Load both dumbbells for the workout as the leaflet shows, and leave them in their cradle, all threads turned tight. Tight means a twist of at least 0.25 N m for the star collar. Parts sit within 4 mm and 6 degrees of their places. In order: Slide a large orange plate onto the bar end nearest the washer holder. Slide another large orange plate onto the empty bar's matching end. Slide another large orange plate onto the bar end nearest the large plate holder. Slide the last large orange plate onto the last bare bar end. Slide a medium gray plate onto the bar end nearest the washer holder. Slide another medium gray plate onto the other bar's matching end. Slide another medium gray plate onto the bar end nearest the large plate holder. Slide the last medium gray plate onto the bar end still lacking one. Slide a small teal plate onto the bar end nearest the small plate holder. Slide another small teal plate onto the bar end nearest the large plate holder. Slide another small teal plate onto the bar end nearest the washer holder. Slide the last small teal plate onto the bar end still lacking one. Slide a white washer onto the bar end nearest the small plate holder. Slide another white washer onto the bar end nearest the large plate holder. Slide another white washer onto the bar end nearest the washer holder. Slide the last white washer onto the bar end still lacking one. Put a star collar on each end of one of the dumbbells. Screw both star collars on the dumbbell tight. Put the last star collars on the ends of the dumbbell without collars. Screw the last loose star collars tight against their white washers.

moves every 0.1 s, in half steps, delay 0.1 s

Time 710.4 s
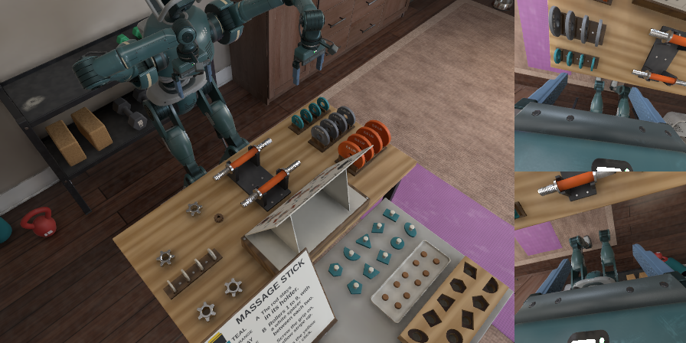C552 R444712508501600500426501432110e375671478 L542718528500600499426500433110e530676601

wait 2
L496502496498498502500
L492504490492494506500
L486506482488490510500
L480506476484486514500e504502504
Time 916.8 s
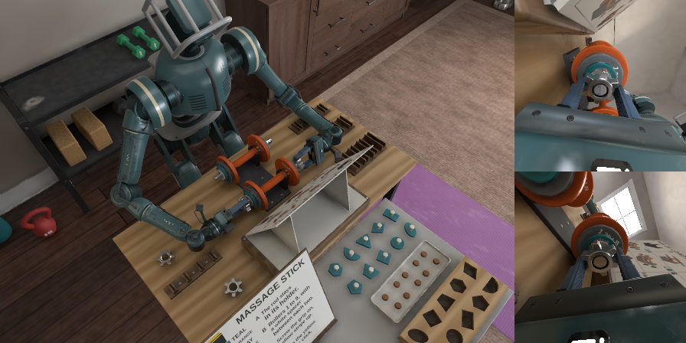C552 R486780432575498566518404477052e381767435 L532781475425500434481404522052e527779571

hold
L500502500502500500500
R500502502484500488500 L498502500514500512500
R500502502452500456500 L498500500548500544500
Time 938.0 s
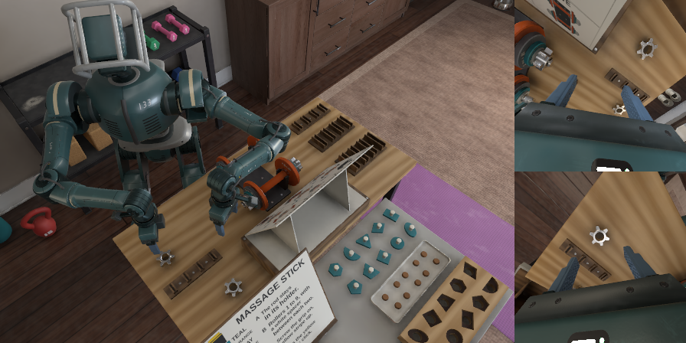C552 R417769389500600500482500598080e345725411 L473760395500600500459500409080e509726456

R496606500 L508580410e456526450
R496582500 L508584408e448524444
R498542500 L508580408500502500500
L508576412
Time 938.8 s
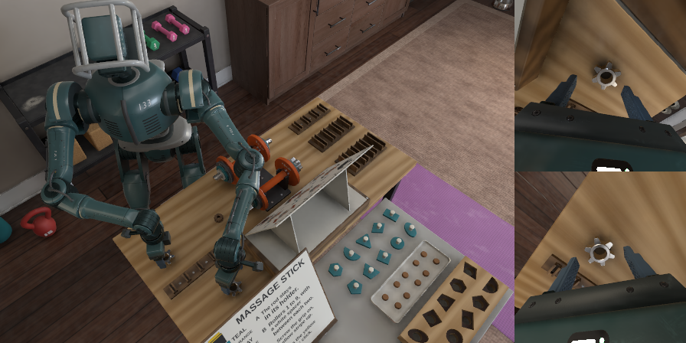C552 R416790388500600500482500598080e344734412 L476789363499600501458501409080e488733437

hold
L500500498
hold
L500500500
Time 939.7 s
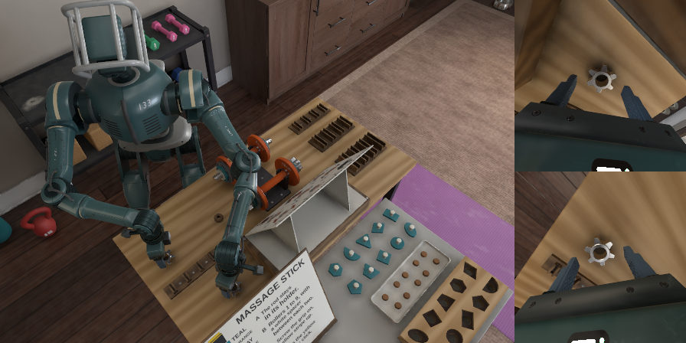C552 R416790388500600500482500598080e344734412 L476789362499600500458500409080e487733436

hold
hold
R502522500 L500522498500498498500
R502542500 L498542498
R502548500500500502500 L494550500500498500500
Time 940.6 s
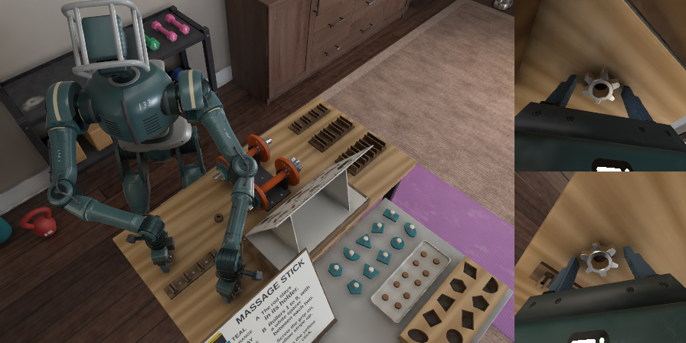C552 R417799388500600500482500598080e346738414 L475800361500600500460500408080e484737436

R500500500500500500460 L500500500500500500460
R500500500500500500460 L500500500500500500460
R500500500500500500460 L500500500500500500460
R500498500500500500460 L500500500500500500460
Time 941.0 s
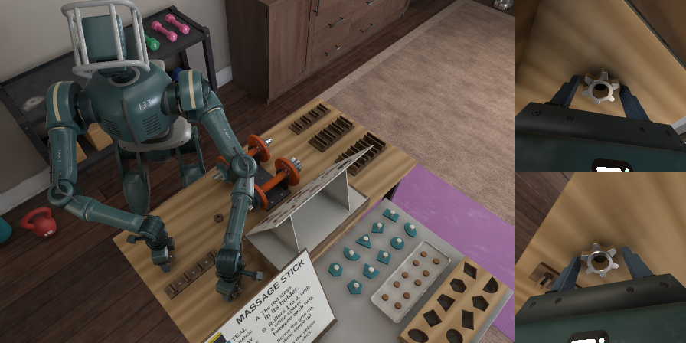C552 R417800388500600500482500598070e346738414 L475800361500600500460500409068e484737436

R500498500500500500460 L500500500500500500460
R500500500500500500460 L500500500500500500460
R500500500500500500490 L500500500500500500490
R500500500500500500490 L500500500500500500490
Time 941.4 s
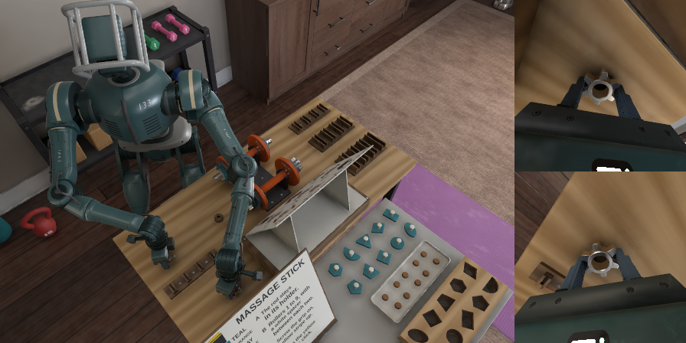C552 R417799388500600500482500598052e346738414 L475800361500600500460500408053e484737436

R500500500500500500490 L500500500500500500490
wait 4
R494478502 L496474506500498500500
R482458506502496496500 L492450516500494504500
R456456518502484480500 L478436538498478516500
R430468528502470466500 L466438560500462530500
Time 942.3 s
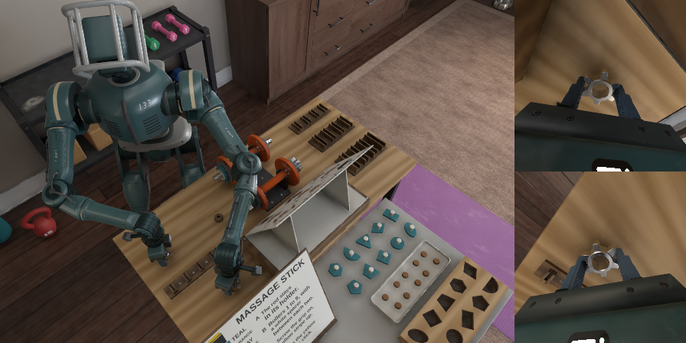C552 R415794389503600500479500598052e343736413 L474793364497600500463499407052e487736437

R426480532498458456500 L462446562504452538500
R434486530496452450500 L464456556508446542500
R440490528492452446500 L466466550512446544500
R440490528488454446500 L466466550514448546500
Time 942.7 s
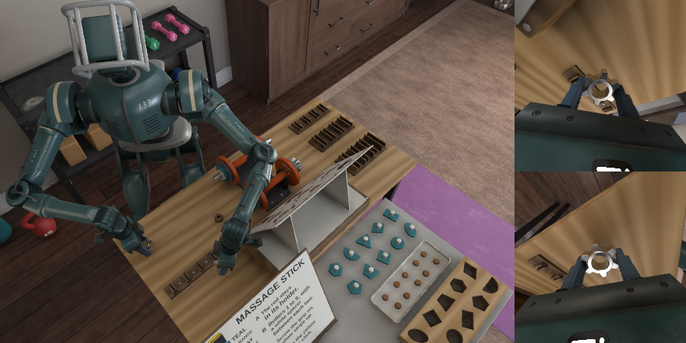C552 R400790395535594503452515587052e312740416 L466783376471596497500496400052e500739449

R440490530482456444500 L466464550518450546500
R440488528478458444500 L468464550522450546500e534510558
R440488528474460444500 L468464550526454546500e532506556
R442486528472464446500 L470464548530458546500
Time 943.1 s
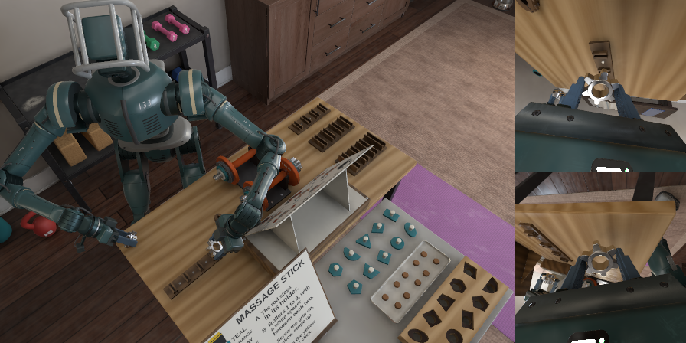C552 R385787402572569508442554561052e281745438 L458774388440580493537520409052e509742464

R442486526468470446500e442524590 L470466548532460544500
R442484524466472446500e458532592 L472464546534462544500
R438484526462476444500e468528586 L470462548536466546500
R438482526460480444500e480530580 L472462548538470546500
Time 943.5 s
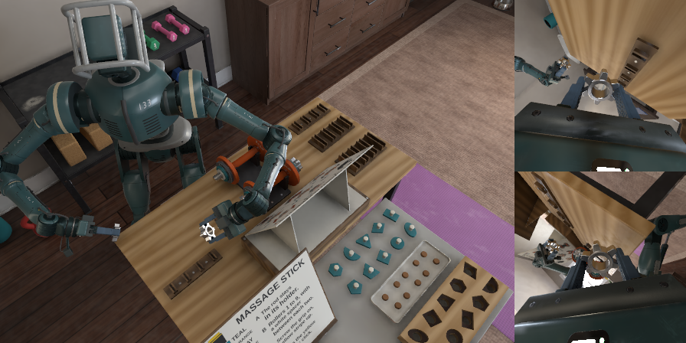C552 R372784407592538510461586533052e270751457 L452766399419558491548555432052e514743476

R450484522466486454500e502552574 L478470540534478538500
R464486518474490464500e532582574 L486478528526486528500
R470490514480494474500e562604576 L490484520520490520500
R466492512484496476500e592612574 L488484520518492518500
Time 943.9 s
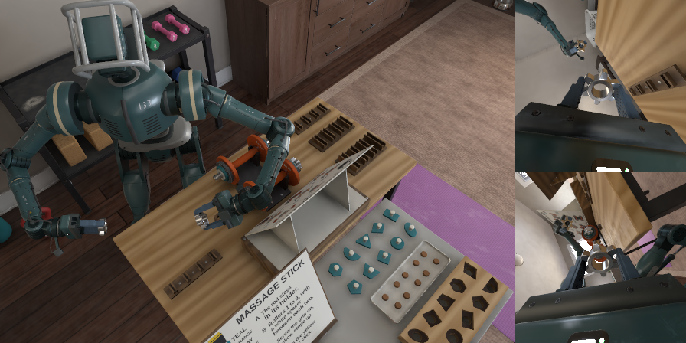C552 R362781411598514511485598511052e276766473 L448761405409541490540578452052e517743484

R462496514484496478500e616608561 L488482522518492520500
R454498520488498482500e612584543 L484474532528488530500
R448496522492498486500e592556530 L478466544542486542500
R464496516e556530512 L472456558548490546500
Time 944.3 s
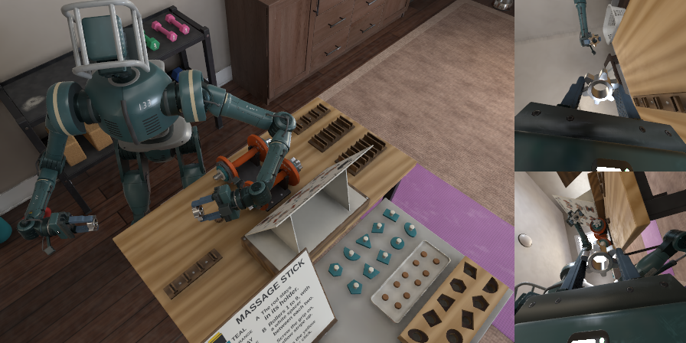C552 R352780414599503510497600502052e293781483 L445757411404526489528591469052e518742488

R490500506498498498500 L470452566546494544500
L470456564532496532500
L474462556518498520500e508474542
L484476534508500510500e500496526
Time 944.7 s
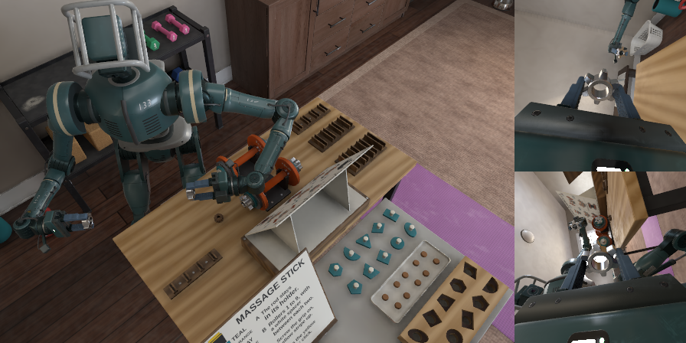C552 R349780415599501511499600500052e300785484 L438747426401501488502600499052e521734501

hold
hold
hold
hold
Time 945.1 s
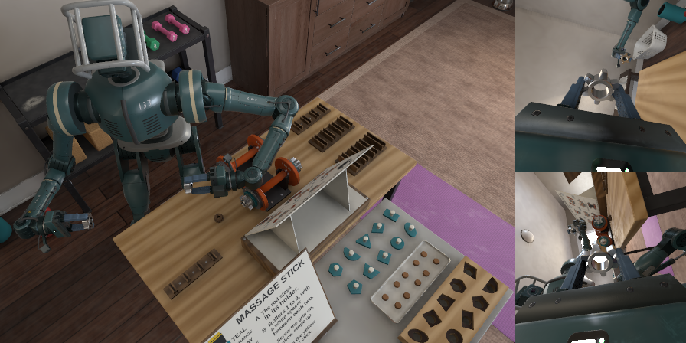C552 R349780415599501511499600500052e300785484 L438746427401500488500600500052e521735502

B499503504
B497507513
L502500502 B494513523
B492518532
R500498502 B490523540
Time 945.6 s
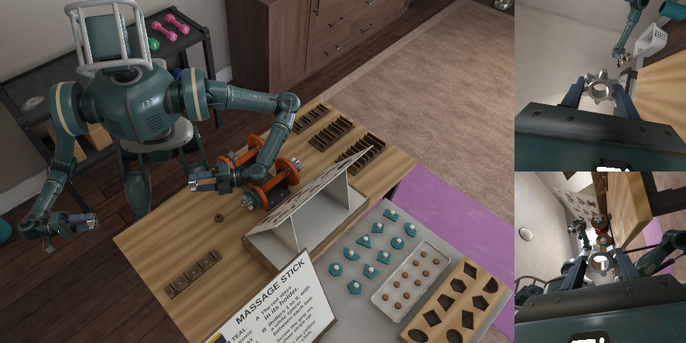C552 R357780415599501516499600500052e306785482 L445746432401500484500600500052e526735513

B487526547
B485529553
L500498502 B484533559
B483535562
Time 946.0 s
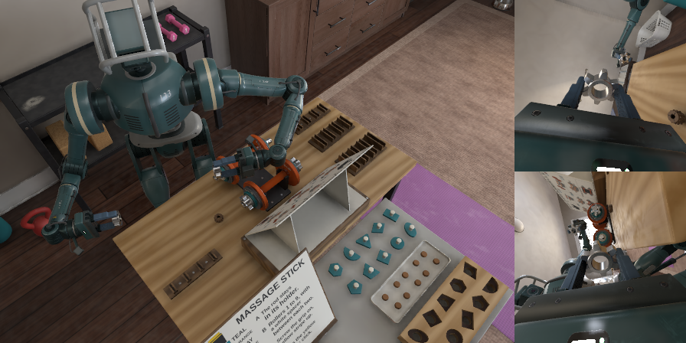C552 R381780419595501530499600500052e322785477 L466746448405500469500600500052e534735542

B483536564
B482535564
B483535564
B483534561
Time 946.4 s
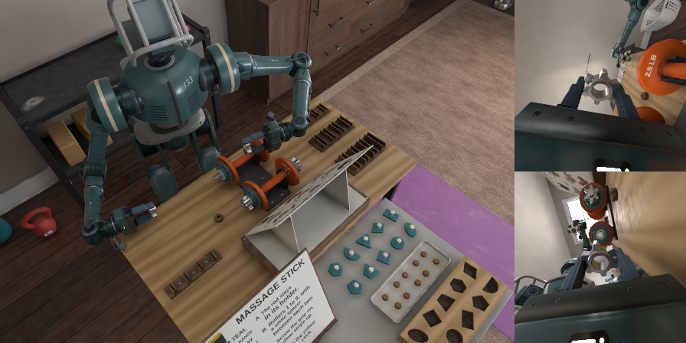C552 R409780428589501546499600500052e338785475 L487746471411500454500600500052e538734570

B484532558
B486528551
B489524545
B491520537
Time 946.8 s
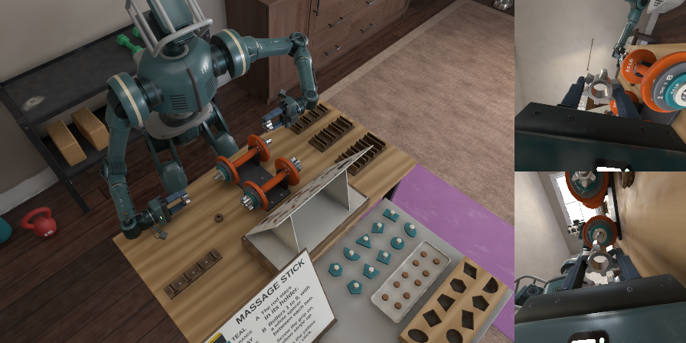C552 R436780443579501562499600499052e360785476 L506746500422500438500600500052e536734610

B493516528
B495511519
B498505510
hold
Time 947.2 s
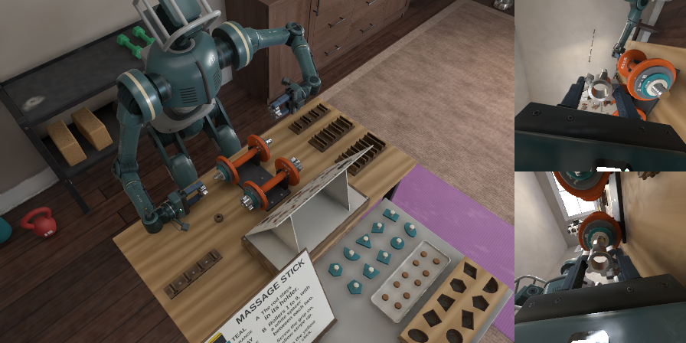C552 R447780451574501567499600499052e366785477 L512746512427500432500600500052e534735622

hold
hold
hold
hold
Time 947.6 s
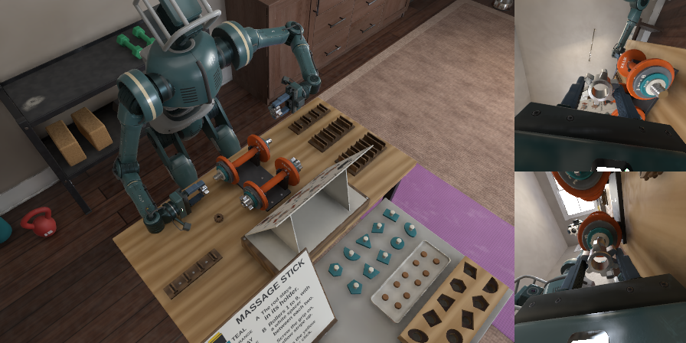C552 R447780450574501567499600499052e366785477 L511746512427500432500600500052e534735622

hold
R510500510 L500522500
R520500520 L500550500
R524500524502500498500 L500578500
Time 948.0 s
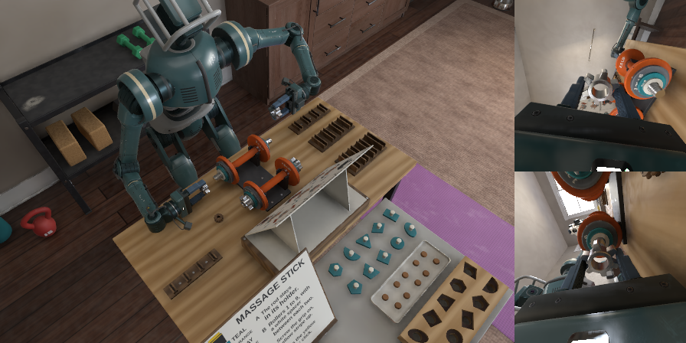C552 R448780452574501568499600499052e367785477 L511749512427500432500600500052e534736622

R522498520 L500598498
R514498512 L498606498
L498602498500502500500
L498584500
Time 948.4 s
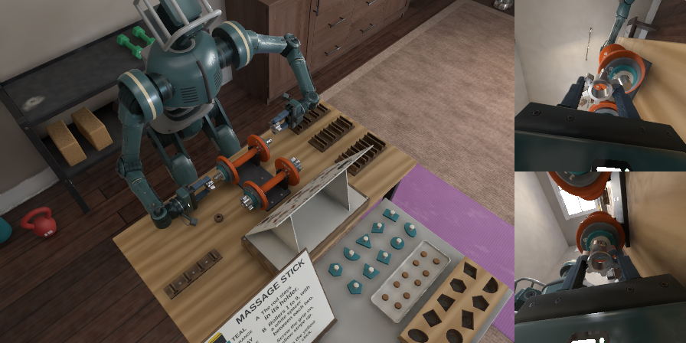C552 R452780455574500568500600500052e368786480 L511772512426499432500600499052e530751617

L500558500
L500530500
hold
hold
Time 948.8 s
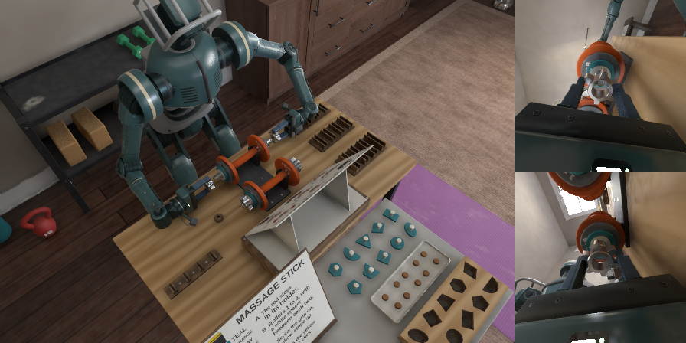C552 R452780455574500568500600500052e368786480 L511781512426500433500600500052e528755615

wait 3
R498500500 L500498498
hold
hold
L500498500
R500498500
L500498498
R508498506500502500500 L494500492
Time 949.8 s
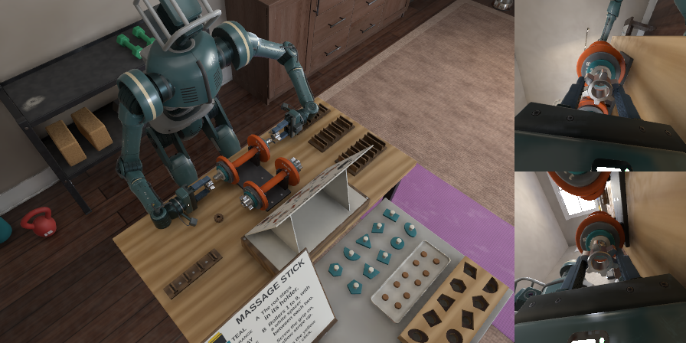C552 R452780455574500568500600500052e368786480 L511780511426500433500600500052e528755615

R514498512500504500500 L488500486
R516500516 L486500486
R512500512 L486500488
R510500510 L488500490
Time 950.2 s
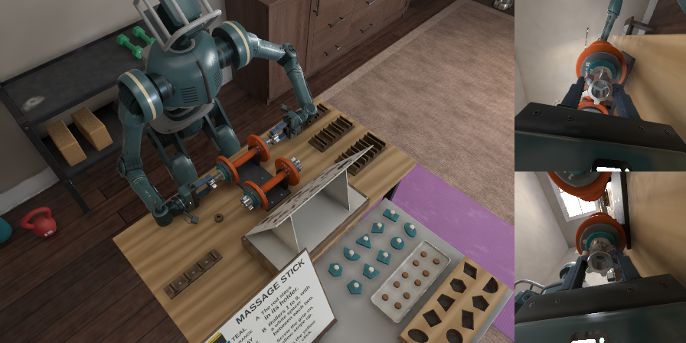C552 R455780457575500566500600500052e369787482 L509780509426500433500600500052e528757614

R508500508 L492498492
R506498504 L492496496
hold
hold
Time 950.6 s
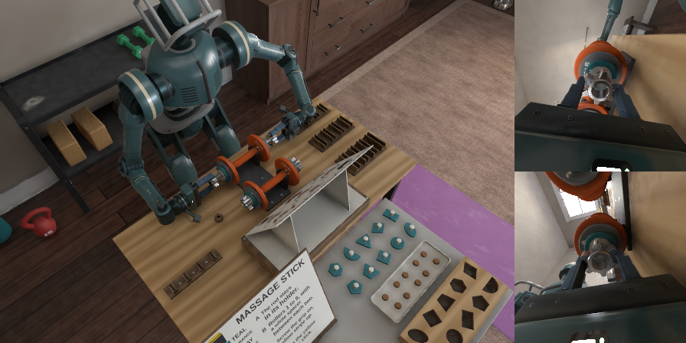C552 R456780458575500566500600500052e369787482 L508781508426500433500600500052e528757613

hold
hold
R504498504534500530500 L496496494466502468500
R504498504568502562500 L498498494432502438500
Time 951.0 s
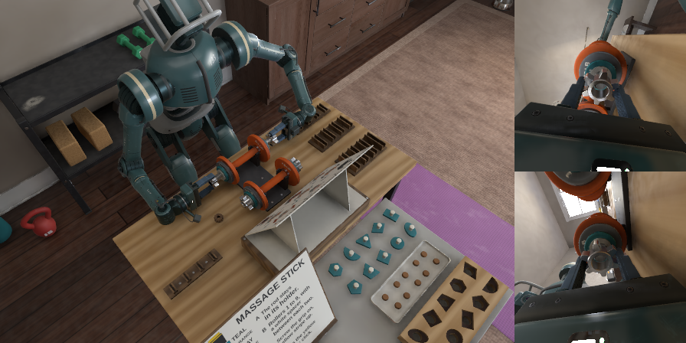C552 R456780458575500566492599510052e368787481 L508781508426500433509599490052e527758613

R504498504582502574500 L498498494418500426500
R504498504586502576500 L496498494414500422500
R504498504586502576500 L496498494414500422500
R504496502584502576500e480486482 L496498494416500424500
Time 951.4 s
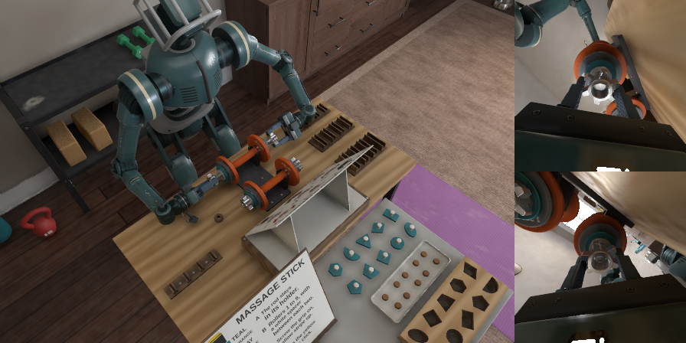C552 R456780458575500566446558561052e363783477 L508781508426500433555557439052e521766612

R504496502584502576500 L496498496416500424500
R504496502584502576500 L496496496416500424500
R504496502586502578500 L496496496414500422500
R504496502584504576500 L496496496414500424500
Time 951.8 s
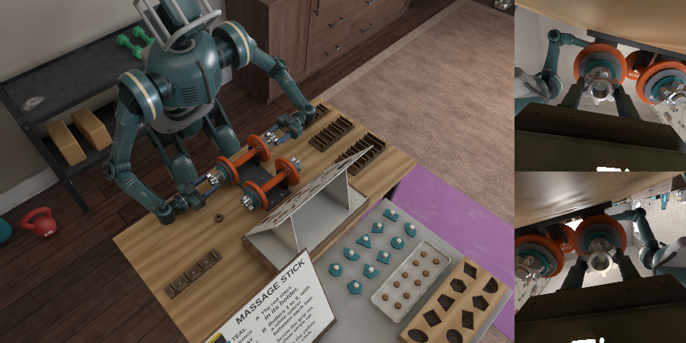C552 R456780459574499567433488574052e359781473 L508781508426500433567488426052e515771611

R504496502582504576500 L496496496416500424500
R504496502582502576500 L496496496416500424500
R504496502582502578500 L496496496416500422500
R504496502584502578500 L496496496414500422500
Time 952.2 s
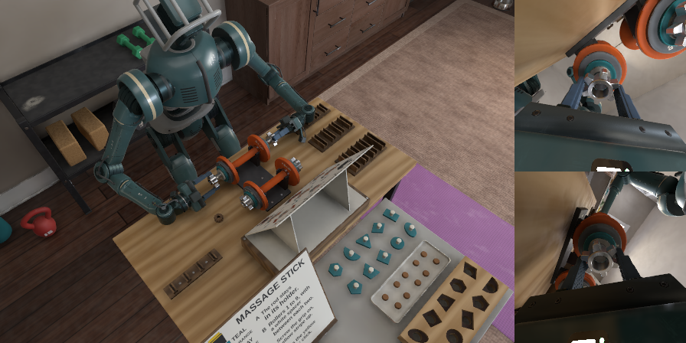C552 R456780459574499567466413536052e353774465 L508781507426500433533413463052e506779606

R504496502584502580500 L496496496414500422500
R502496502576502574500 L496496496422500428500
R498496498548502548500 L502496500450500454500
R494496494 L506496504480500482500
